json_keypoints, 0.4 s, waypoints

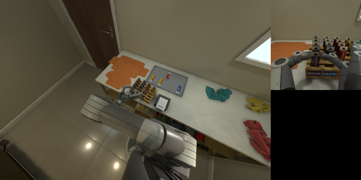R 399 396 914, 98 -21 -1, -21 -98 0, 27, tips 0 -28 158, 30 113 166, 0 23 160, -30 112 166. Base. Camera 0 185 1658, 45 21 -87, 41 -91 0
{"arm": {"points": [281.6, 421.2, 914.6, 403.9, 418.7, 913.8, 393.9, 372.6, 913.8], "thumb": [0.0, -27.6, 157.6], "index": [30.3, 113.3, 166.0], "middle": [0.0, 22.8, 160.5], "ring": [-30.3, 112.4, 165.9]}, "base": [0.0, 0.0, 0.000]}

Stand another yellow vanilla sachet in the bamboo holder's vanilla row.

{"arm": {"points": [297.5, 436.6, 988.2, 418.3, 412.8, 987.1, 396.1, 364.1, 974.5], "thumb": [0.0, -29.4, 157.6], "index": [30.3, 123.5, 157.9], "middle": [0.0, 28.2, 160.5], "ring": [-30.3, 120.8, 159.6]}}
